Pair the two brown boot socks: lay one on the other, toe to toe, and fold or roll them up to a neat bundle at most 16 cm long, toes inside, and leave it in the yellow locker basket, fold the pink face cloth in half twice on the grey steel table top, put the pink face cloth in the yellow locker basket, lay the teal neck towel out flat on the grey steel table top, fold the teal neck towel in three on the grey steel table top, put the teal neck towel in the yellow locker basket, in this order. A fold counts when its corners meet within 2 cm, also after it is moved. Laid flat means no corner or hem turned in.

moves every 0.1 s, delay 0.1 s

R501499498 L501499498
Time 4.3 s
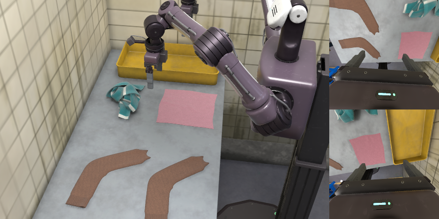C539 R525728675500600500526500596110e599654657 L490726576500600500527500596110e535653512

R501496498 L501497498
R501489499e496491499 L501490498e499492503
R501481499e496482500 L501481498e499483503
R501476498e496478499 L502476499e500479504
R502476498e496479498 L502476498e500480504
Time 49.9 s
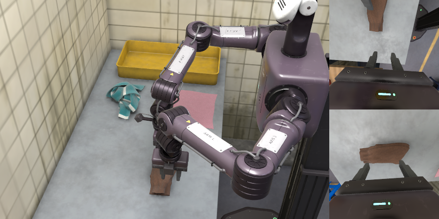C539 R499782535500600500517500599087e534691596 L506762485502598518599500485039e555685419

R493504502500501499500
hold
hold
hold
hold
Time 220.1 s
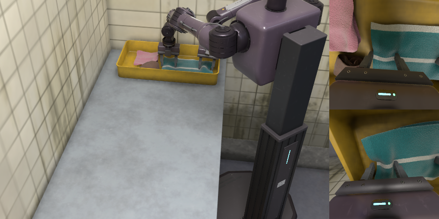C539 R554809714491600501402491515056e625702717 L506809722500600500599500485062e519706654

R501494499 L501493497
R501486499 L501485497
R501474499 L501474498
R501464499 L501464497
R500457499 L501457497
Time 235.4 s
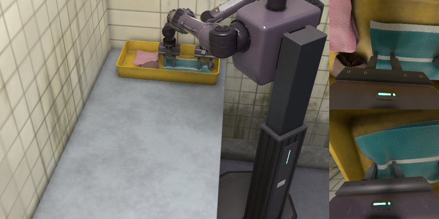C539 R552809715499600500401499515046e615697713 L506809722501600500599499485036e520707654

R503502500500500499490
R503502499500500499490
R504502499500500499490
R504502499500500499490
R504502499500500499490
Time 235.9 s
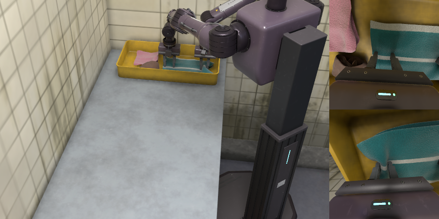C539 R552809715499600500401499515022e615697713 L506809722501600500599499485036e520707654

R504502499500500499490
R504503499500500498492
R504503499499500498492
R504502499499500499493
R505502499500500499493
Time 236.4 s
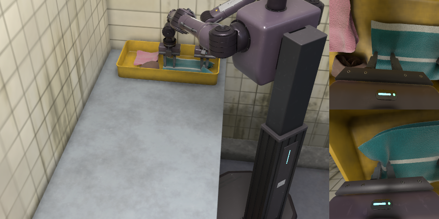C539 R552809715499600500401499515014e615697713 L507809722501600500599499485036e520707654

R505502499500500499493
hold
hold
R501499499500500500500
hold
hold
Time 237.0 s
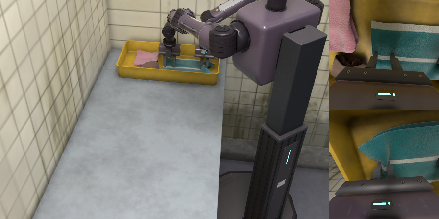C539 R552808715498600500401498515013e615697713 L507809722501600500599499485036e520707654

hold
R501499499500500500500
hold
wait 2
R503502499500500499500
R505504499500500497510
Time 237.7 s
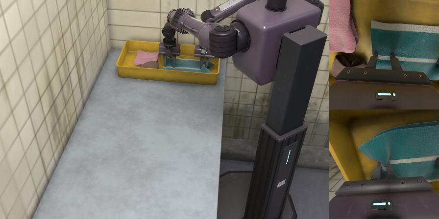C539 R552808715498600500401498515013e615697713 L507809722501600500599499485036e520707654

hold
R505501499500500498516
hold
R503500500500500499519
R501497500
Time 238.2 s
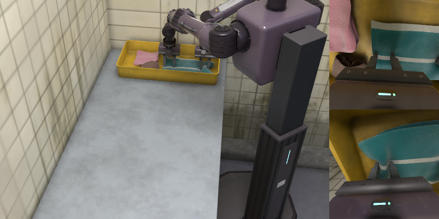C539 R553809715500600500401500515030e614697713 L507809722501600500599499485036e520707654

R500493500500500499511
R502488499
R503485499500498500506
R504484500500491500500
R505484499499483500503
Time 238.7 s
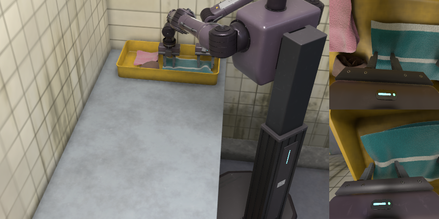C539 R554804715501600500401501514060e616694714 L506809722500600500599500485036e520707654

R505488498499473500500
R505493499500465500500
R506495499500459500500
R506496498499457500504e498492498
R506497498499456500500e502500501
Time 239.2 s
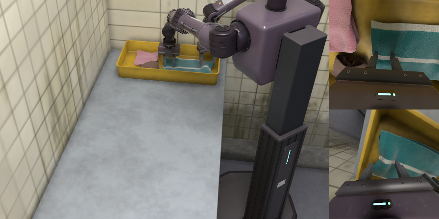C539 R556799715501600500409501459063e617686714 L506809722500600500599500485036e520707654

R506497499499457500500e504500502
R505498499499459500500e502501501
R504498498500462500503e501498500
R504498498500470500500e501497500
R503498499499479500500e503503502
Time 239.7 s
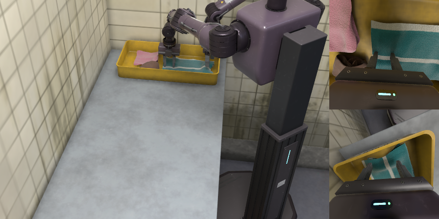C539 R559798714502600500466500406070e619684715 L506809722500600500599500485036e520707654

R502499500499489500500
R501500500500497500500
hold
R500499498
hold
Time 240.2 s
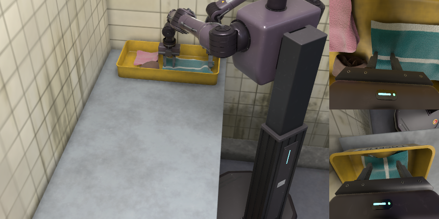C539 R560797714502600500485500401070e620685715 L506809722500600500599500485036e520707654

L499500496
L497500497
L495500497
L495501497
L494500497
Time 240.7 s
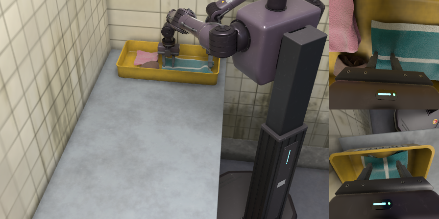C539 R560797714502600500485500401070e620684715 L505809722500600500599500485036e521707655

L494500497
L493500497
L494500497
L495500497
L496500497
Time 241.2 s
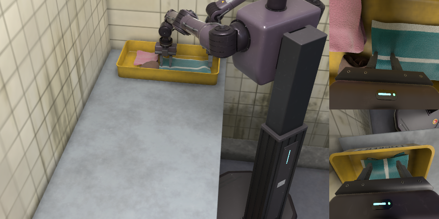C539 R560797714502600500485500401070e620684715 L502809723500600500599500485036e523709655

L496500497
L497500496
hold
hold
hold
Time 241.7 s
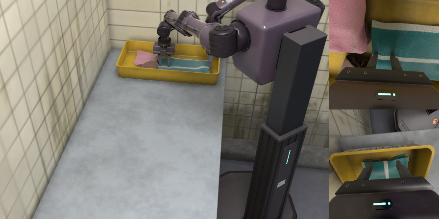C539 R560797714502600500485500401070e620684715 L500809723500600500599500485036e525710656

R501495498
R503490495
R506482492
R508476489501500501500
R513472484
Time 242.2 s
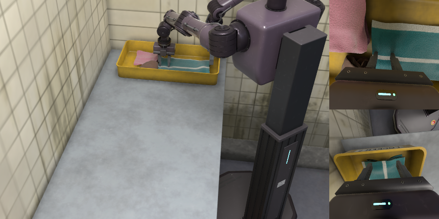C539 R561792712501600500485500401070e622682716 L500809723500600500599500485036e524710656

R518472480
R524477475
R530484472
R534490469
R537493467
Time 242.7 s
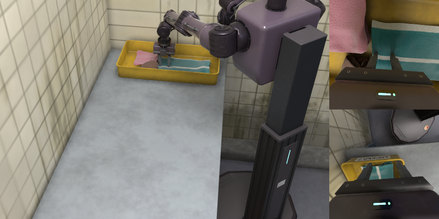C539 R574780699500600501485501401070e634673717 L500809723500600500599500485036e525710656

R536495468
R532496471499500500500
R525496477
R518497484500500500500e507497499
R510499491
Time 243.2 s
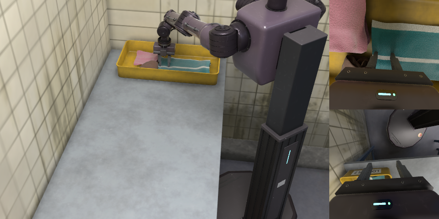C539 R591777684500600500485500401070e645672719 L500809723500600500599500485036e525710656

hold
hold
hold
R495500503
R488501509500500500504
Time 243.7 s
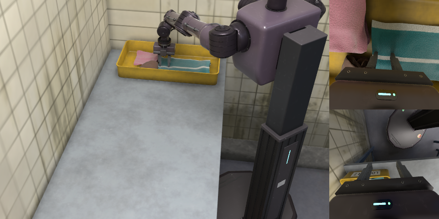C539 R592777683500600500485500401070e645671718 L500809723500600500599500485036e524710656

R479502518
R471504526500500500507
R463505532
R460507535e474504497
R460512534
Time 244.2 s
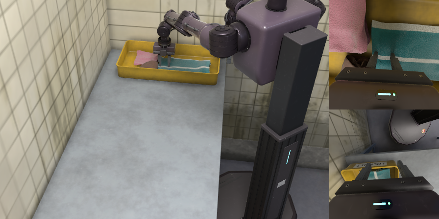C539 R577780697500600500485500401077e639673718 L500809723500600500599500485036e524710656

R464517531
R468525525
R473530519501500500503
R480532513
R485531509
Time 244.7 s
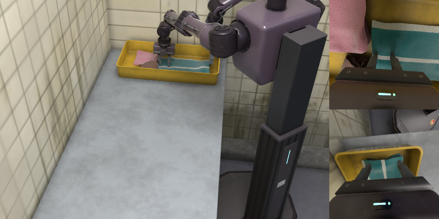C539 R558794713501600500485500401077e621684715 L500809723500600500599500485036e524710656

R492527505500500501500
R496523501
R499518500
R501513499
R501508500
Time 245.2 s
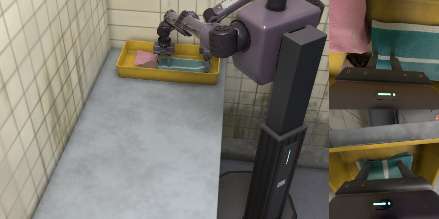C539 R556806714500600500485500401080e616691714 L500809723500600500599500485036e524710656

R500506499500500500497
hold
R501500499501500500490
R501499499501500500490
R501500499500500500500
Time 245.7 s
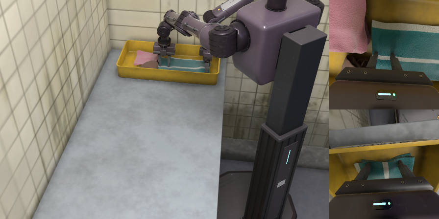C539 R556808714500600501485501401072e616693714 L500809723500600500599500485036e524710656

R500500499500500500509
hold
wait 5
R501501499
L501501496
hold
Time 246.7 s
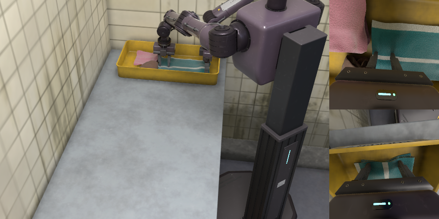C539 R556808714500600501485501401079e616693714 L500809723500600500599500485036e524710656

hold
R502501499 L502500495
R503501499 L504500495
R505500499 L506501495
R507500498 L508501494
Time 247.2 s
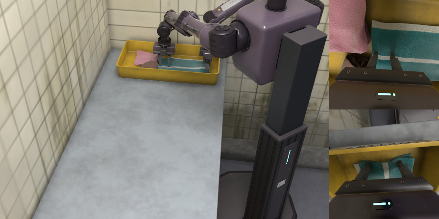C539 R556808714500600501485501401079e616693714 L500809723500600500599500485036e524710656

R508501498 L510500494
R508500499 L510500494
R508500499 L509501495
R508501499 L509501495
R508501499 L509500495
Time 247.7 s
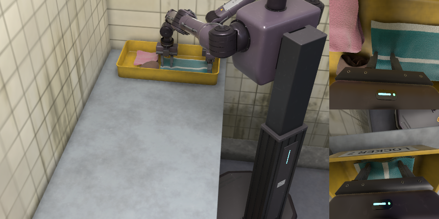C539 R560808714500600501485501401079e619693715 L503809722500600500599500485036e521708655

R507501499 L508501495
R505501499500500500500 L506501495
R504501499 L505500496
hold
hold
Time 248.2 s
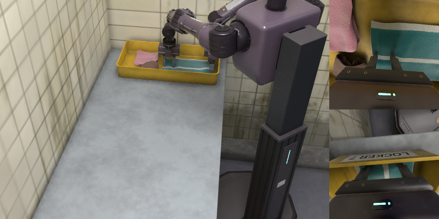C539 R562809713500600500485500401079e621692716 L506809722500600500599500485036e520707654

R502500499
R502498500 L502501497
R502495500
R502489499
R501482498
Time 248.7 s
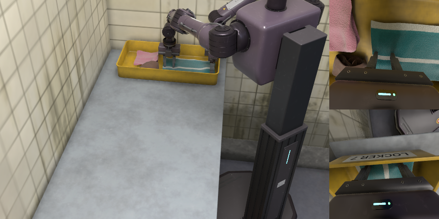C539 R563807713500600500485500401079e622692716 L506809722500600500599500485036e520707654

R501474496
R503468494 L500501497
R505464491499500499500 L499501497
R508463488 L497501497
R515467486 L495501498
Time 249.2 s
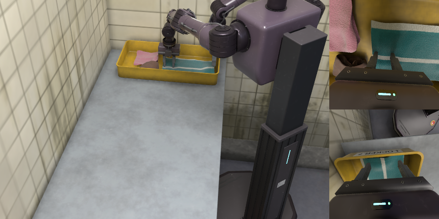C539 R564791710500600500485500401079e626683717 L506809722500600500599500485036e520707654

R523473484 L493501498
R532481482500500500500 L494501497
R540489481e531490503 L493501497
R543493481 L493501497
R541495482 L494501497
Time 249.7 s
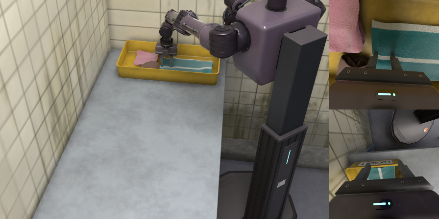C539 R581780701500600500485500401079e641674719 L502809723500600500599500485036e523709655

R532497486 L495501497
R522498490 L495501497
R511499494 L495501496
L497501496
hold
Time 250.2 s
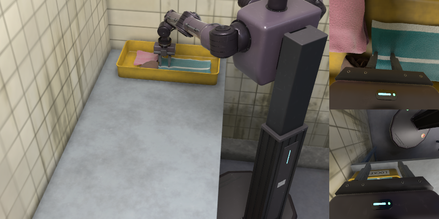C539 R594778695500600500485500401079e654673719 L500809723500600500599500485036e525711656

hold
hold
hold
R494500500500500500494 L500498496
R485501502500500500476 L500495496
R472502504 L499490495
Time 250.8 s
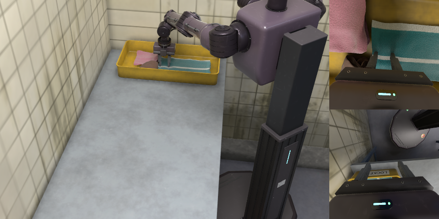C539 R592779696500600500485500401079e651673719 L500809723500600500599500485036e525711656

R462504504500500500460 L499484495500500500503
R455507505500500500460e456505496 L501477494
R452511506501500500460 L504471492500500500510
R456516505501500500470 L505464490
R463521504500500501479 L507459488500500500520
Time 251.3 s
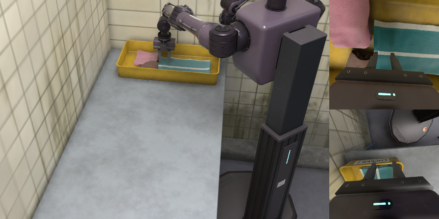C539 R572782699501600500485500401040e633676718 L500799722500600500599500485036e516701653

R469525503 L509457487
R475528503501500501477 L511457487500500500508
R481528503 L510461488
R487526502 L508466490499500499505e497479494
R493523501 L506474493e502481498
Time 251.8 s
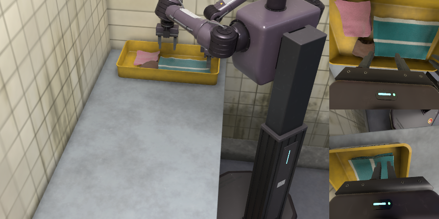C539 R555797701501600500485500401016e616686713 L504777716499600501599501485064e504686644

R498520500 L504481496e504483499
R500516499 L503487497
R502513499 L503491497
R502509500500500500500 L502494498
R501505500
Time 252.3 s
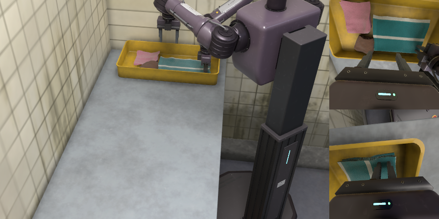C539 R553807702500600500485500401016e612694712 L505767714500600500599500485069e503677642

L501499499
hold
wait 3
L501499500
hold
hold
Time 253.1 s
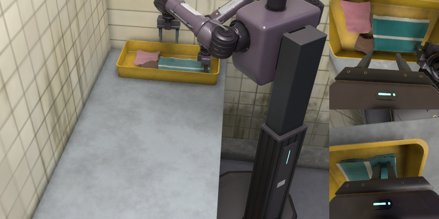C539 R553809702501600500485500401016e612695712 L505766714500600500599500485069e504677642

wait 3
R501500499
R500500498
R500500497
R500500495
R500500494
R501500493
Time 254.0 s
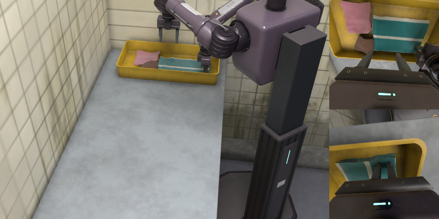C539 R553809701501600500485500401016e612695711 L505766715500600500599500485069e504677642

R501500494
R501501496
R501501497
hold
hold
R501497498
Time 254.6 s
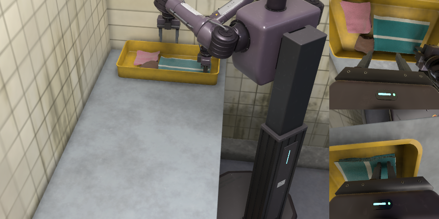C539 R552809700501600500485500401016e611695711 L505766715500600500599500485069e504677642

R501494498
R502488498
R503481499500500501513
R506473500
R510467501499500500532
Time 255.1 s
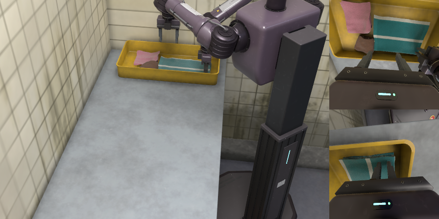C539 R553800699500600500485500401016e614690713 L505766715500600500599499485069e504677642

R515463500 L502500499
R519462500500500500540
R527467500500500500533
R535474499500500500527
R543483498
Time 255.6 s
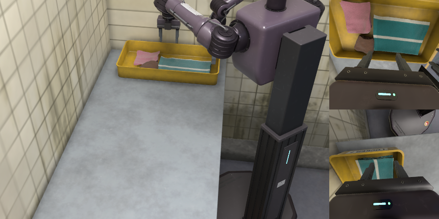C539 R564783699499600500485499401065e625679716 L505766715500600500599499485069e504677642

R548490497500500499507e540490507
R550494496e542492505
R547496496500500500503e541495502
R537497497
R526498497
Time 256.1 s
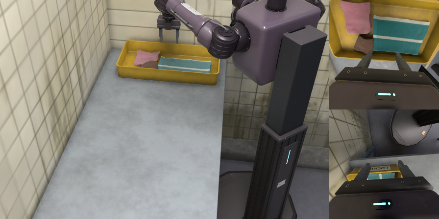C539 R589779698499600500485500401080e649674719 L506766715500600500599500485069e504677642

R514499498
hold
hold
hold
hold
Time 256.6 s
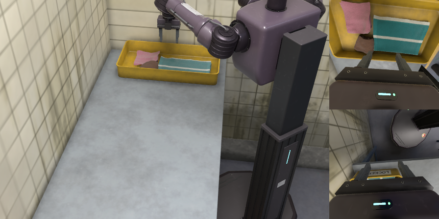C539 R594779698499600500485500401080e656674719 L505766715500600500599500485069e504677642

hold
hold
hold
hold
hold
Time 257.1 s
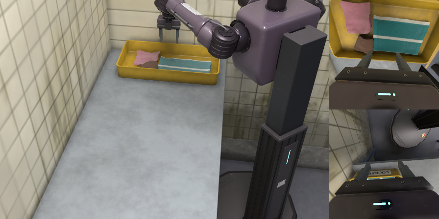C539 R594779698500600500485500401080e656674719 L506766715500600500599500485069e504677642

hold
hold
hold
hold
hold
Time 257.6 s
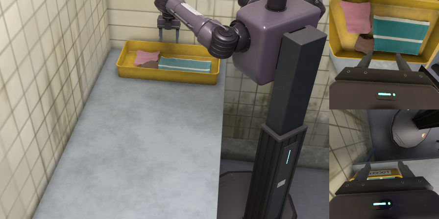C539 R594779698500600500485500401080e656674719 L505766715500600500599500485069e504677642

done
